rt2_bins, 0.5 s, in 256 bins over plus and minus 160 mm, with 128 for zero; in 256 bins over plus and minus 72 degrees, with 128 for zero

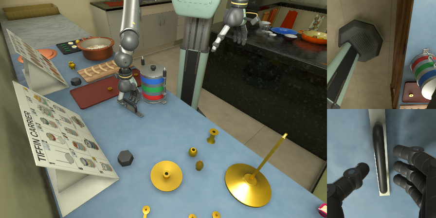R 679 -150 909, 0 -1 -100, -95 32 -1, 32, tips 0 -26 145, 23 24 146, 0 24 147, -23 23 146. L 448 244 1182, 0 0 -100, 83 -56 0, 126, tips 0 85 139, 23 -84 140, 0 -84 140, -23 -84 140. Base. Camera 1237 248 1456, -70 -26 -67, -37 93 2

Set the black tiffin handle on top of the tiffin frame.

0 127 127 128 128 128 128 189 128 128 128 128 128 128 128 128 128 128 128 128 128 128 128 128 128 128 0 128 128 128 128 128 128 128 128 128 128 128 128 128 128 128
